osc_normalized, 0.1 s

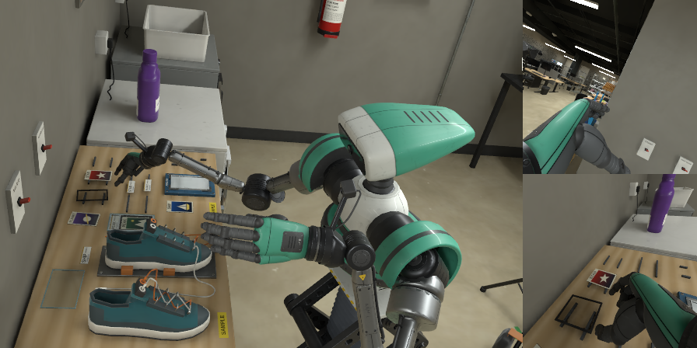R 575 -624 72, 61 0 -79, -12 -99 -9, 39, tips 15 10 124, 15 84 125, 6 44 75, -10 40 66, -22 39 60. L 496 192 510, 54 -80 -28, -82 -42 -39, 96, tips 15 12 123, 21 -106 124, 4 -106 125, -13 -107 122, -28 -104 102. Base. Camera 782 865 1062, -37 -77 -53, -93 35 15

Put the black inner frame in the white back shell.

[0.052, 0.000, -0.030, 0.000, 0.000, 0.000, 0.19, 0.000, 0.000, 0.000, 0.000, 0.000, 0.000, 0.000, 0.000, 0.000, 0.000, 0.000, 0.000, 0.000, 0.000, 0.000, 0.000, 0.000, 0.000, 0.000, 0.000, 0.000, -1.00, 0.000, 0.000, 0.000, 0.000, 0.000, 0.000, 0.000, 0.000, 0.000, 0.000, 0.000, 0.000, 0.000, 0.000, 0.000, 0.000, 0.000, 0.000]
